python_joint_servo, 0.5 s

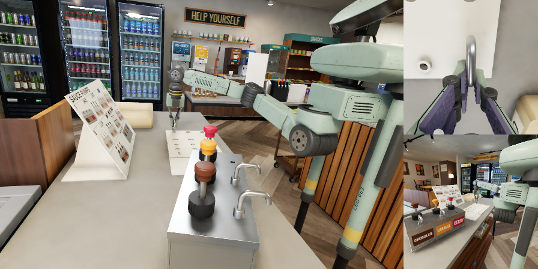R joints 72 102 -84 69 93 -98 -104, 729 -396 63, 3 -11 -99, 98 20 1, 7. Torso joints 605. Base. Camera 607 688 397, -2 -94 -34, -100 -1 8
arm.servo_j([1.258, 1.777, -1.465, 1.208, 1.615, -1.703, -1.815])
arm.gripper.move(0.007)
torso.move(0.605)
base.move(0.000, 0.000, 0.000)

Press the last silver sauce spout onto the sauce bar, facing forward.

arm.servo_j([1.253, 1.796, -1.445, 1.196, 1.623, -1.728, -1.819])
arm.gripper.move(0.000)
